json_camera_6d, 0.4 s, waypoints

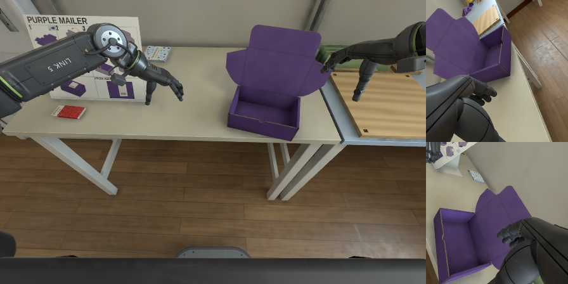R 292 -137 425, -3 50 87, -42 -80 44, 81, tips 12 -10 103, 18 89 104, 3 89 106, -11 89 102, -23 85 87. L -147 -128 563, -6 58 81, -96 20 -22, 81, tips 13 10 103, 17 -88 104, 3 -89 105, -10 -89 102, -24 -87 86. Base. Head 0 55. Camera 1373, 0 -57 -82
{"right": {"position": [0.292, -0.137, 0.425], "rotation": [-0.907, 0.349, -0.234, -0.419, -0.795, 0.438], "gripper": 0.081, "thumb": [0.012, -0.010, 0.103], "index": [0.018, 0.089, 0.104], "middle": [0.003, 0.089, 0.106], "ring": [-0.011, 0.089, 0.102], "little": [-0.023, 0.085, 0.087]}, "left": {"position": [-0.147, -0.128, 0.563], "rotation": [0.290, 0.789, -0.542, -0.955, 0.202, -0.217], "gripper": 0.081, "thumb": [0.013, 0.010, 0.103], "index": [0.017, -0.088, 0.104], "middle": [0.003, -0.089, 0.105], "ring": [-0.010, -0.089, 0.102], "little": [-0.024, -0.087, 0.086]}, "base": [0.000, 0.000, 0.000], "head": [0.003, 0.969]}

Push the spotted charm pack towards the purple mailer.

{"right": {"position": [0.291, -0.138, 0.427], "rotation": [-0.907, 0.350, -0.234, -0.420, -0.794, 0.440], "gripper": 0.081, "thumb": [0.013, -0.010, 0.104], "index": [0.018, 0.089, 0.105], "middle": [0.003, 0.089, 0.106], "ring": [-0.011, 0.089, 0.102], "little": [-0.023, 0.087, 0.086]}, "left": {"position": [-0.148, -0.129, 0.566], "rotation": [0.290, 0.787, -0.545, -0.955, 0.203, -0.216], "gripper": 0.081, "thumb": [0.013, 0.010, 0.104], "index": [0.017, -0.088, 0.104], "middle": [0.003, -0.088, 0.105], "ring": [-0.010, -0.090, 0.102], "little": [-0.024, -0.087, 0.086]}, "base": [0.056, 0.014, 0.146], "head": [0.003, 0.968]}
